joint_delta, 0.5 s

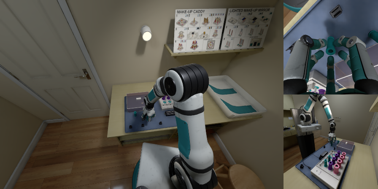R joints -29 31 123 0 26 13, 437 207 75, 0 -1 -100, 96 28 0, 38, tips 0 -27 146, 25 -8 147, 16 22 147, -15 21 147, -25 -8 147. Torso joints 745. Base. Camera 19 201 868, 64 10 -76, 16 -99 0

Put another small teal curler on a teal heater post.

R500509499500490500481t500510500i490504500m495493500r507491500l511503500
